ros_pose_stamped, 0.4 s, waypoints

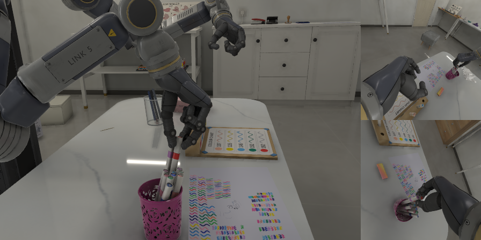R 456 -243 180, -16 -20 -97, 78 58 -25, 5, tips 15 37 124, 23 56 125, 6 57 125, -10 41 56, -22 42 51. L 525 139 299, -38 -69 -61, -91 40 11, 14, tips 17 -27 106, 17 -67 107, 6 -43 74, -10 -40 66, -22 -38 59. Base. Camera 550 -766 404, -16 93 -33, 99 15 -3
right_pose: {position: {x: 0.4564, y: -0.2430, z: 0.1804}, orientation: {x: -0.441, y: -0.888, z: 0.127, w: 0.028}}
right_gripper: {position: 0.0046}
right_thumb: {thumb_x: 0.0152, thumb_y: 0.0370, thumb_z: 0.1242}
right_index: {index_x: 0.0234, index_y: 0.0560, index_z: 0.1250}
right_middle: {middle_x: 0.0062, middle_y: 0.0570, middle_z: 0.1249}
right_ring: {ring_x: -0.0095, ring_y: 0.0413, ring_z: 0.0564}
right_little: {little_x: -0.0215, little_y: 0.0416, little_z: 0.0513}
left_pose: {position: {x: 0.5247, y: 0.1395, z: 0.2994}, orientation: {x: 0.510, y: -0.739, z: 0.195, w: 0.394}}
left_gripper: {position: 0.0137}
left_thumb: {thumb_x: 0.0171, thumb_y: -0.0266, thumb_z: 0.1062}
left_index: {index_x: 0.0174, index_y: -0.0674, index_z: 0.1074}
left_middle: {middle_x: 0.0064, middle_y: -0.0432, middle_z: 0.0738}
left_ring: {ring_x: -0.0100, ring_y: -0.0402, ring_z: 0.0658}
left_little: {little_x: -0.0217, little_y: -0.0385, little_z: 0.0591}
base: {forward: 0.0000, left: 0.0000, turn_left: 0.000}

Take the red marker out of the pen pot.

right_pose: {position: {x: 0.4434, y: -0.2393, z: 0.2597}, orientation: {x: -0.447, y: -0.894, z: -0.013, w: -0.036}}
right_gripper: {position: 0.0000}
right_thumb: {thumb_x: 0.0152, thumb_y: 0.0460, thumb_z: 0.1212}
right_index: {index_x: 0.0229, index_y: 0.0525, index_z: 0.1235}
right_middle: {middle_x: 0.0060, middle_y: 0.0520, middle_z: 0.1228}
right_ring: {ring_x: -0.0105, ring_y: 0.0433, ring_z: 0.0564}
right_little: {little_x: -0.0211, little_y: 0.0418, little_z: 0.0508}
left_pose: {position: {x: 0.5223, y: 0.1125, z: 0.2830}, orientation: {x: 0.514, y: -0.744, z: 0.188, w: 0.384}}
left_gripper: {position: 0.0141}
left_thumb: {thumb_x: 0.0171, thumb_y: -0.0262, thumb_z: 0.1065}
left_middle: {middle_x: 0.0064, middle_y: -0.0437, middle_z: 0.0732}
left_ring: {ring_x: -0.0100, ring_y: -0.0402, ring_z: 0.0659}
left_little: {little_x: -0.0214, little_y: -0.0385, little_z: 0.0591}
